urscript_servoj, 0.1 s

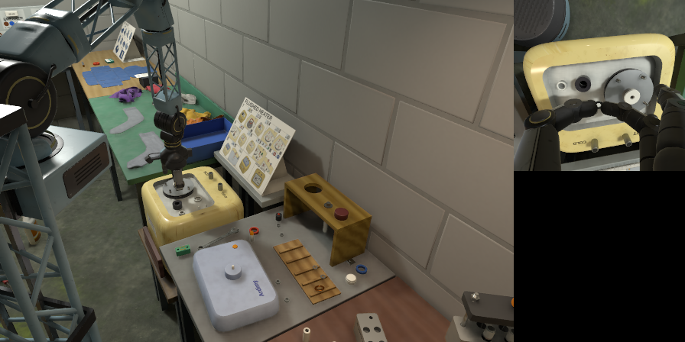R joints 5 65 1 108 14 2 -53, 652 -77 85, 9 6 -99, 83 55 11, 4, tips 0 -15 158, 30 100 173, 0 12 160, -30 100 174. Torso joints 819. Camera -456 -643 878, 83 19 -52, 23 -97 0
servoj([0.0922, 1.1375, 0.0170, 1.8845, 0.2503, 0.0340, -0.9214])
rq_move(248)
set_thumb([0.000, -0.015, 0.158])
set_index([0.030, 0.100, 0.173])
set_middle([0.000, 0.012, 0.160])
set_ring([-0.030, 0.100, 0.174])
set_torso([0.819])

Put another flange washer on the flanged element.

servoj([0.0217, 1.1687, 0.0126, 1.8259, 0.2815, 0.0521, -0.8666])
rq_move(255)
set_thumb([0.000, -0.013, 0.156])
set_index([0.030, 0.101, 0.174])
set_middle([0.000, 0.009, 0.159])
